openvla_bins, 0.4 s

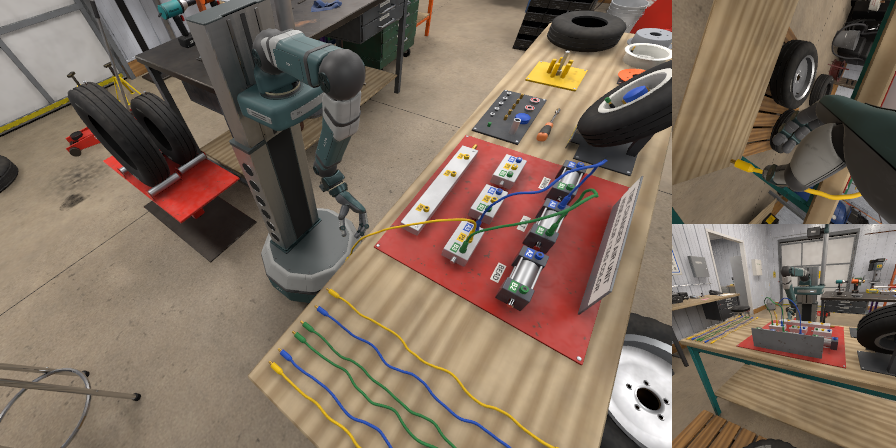R 49 31 1002, -12 99 2, 98 12 14, 27, tips 15 26 125, 24 68 125, 6 68 125. Base. Camera 1570, -8 -62 -78

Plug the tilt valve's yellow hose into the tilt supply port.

127 162 134 115 130 132 72 128 128 128 128 128 128 128 128 128 128 128 128
